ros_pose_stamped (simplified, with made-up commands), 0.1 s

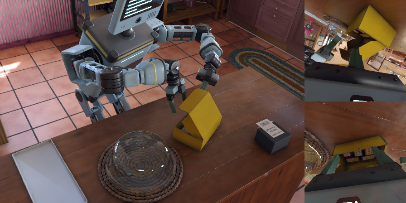R 512 -17 126, 32 7 -95, -16 99 1, 100. L 542 135 142, 33 -87 -35, 88 42 -22, 0. Base. Camera 1181 -1027 1104, -50 60 -63, 74 67 5
right_pose: {position: {x: 0.5117, y: -0.0174, z: 0.1257}, orientation: {x: -0.080, y: 0.983, z: 0.020, w: 0.163}}
right_gripper: {position: 0.1005}
left_pose: {position: {x: 0.5421, y: 0.1348, z: 0.1418}, orientation: {x: 0.382, y: 0.727, z: -0.376, w: 0.428}}
left_gripper: {position: 0.0000}
base: {forward: 0.0000, left: 0.0000, turn_left: 0.000}

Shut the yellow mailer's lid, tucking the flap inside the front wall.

right_pose: {position: {x: 0.5047, y: -0.0204, z: 0.1291}, orientation: {x: -0.080, y: 0.992, z: 0.018, w: 0.097}}
left_pose: {position: {x: 0.5729, y: 0.1524, z: 0.1528}, orientation: {x: 0.357, y: 0.768, z: -0.373, w: 0.380}}
base: {forward: 0.0001, left: 0.0000, turn_left: 0.000}
